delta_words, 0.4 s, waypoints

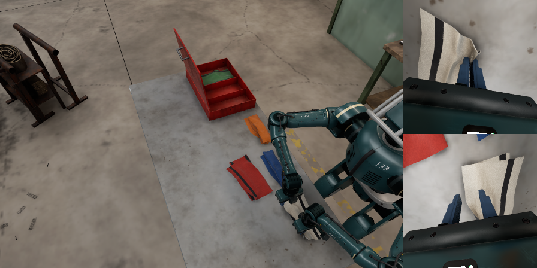R 370 1272 593, 8 100 3, 94 -9 34, 35. L 423 1304 464, 0 100 1, -94 0 -33, 5. Base. Camera 1319, -2 78 62, 100 3 0

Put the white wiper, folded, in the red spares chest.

R right 5 down 1 near 12 tipnear 1 tipleft 2 open 1 L right 0 tipaway 0 open 3 B500501500
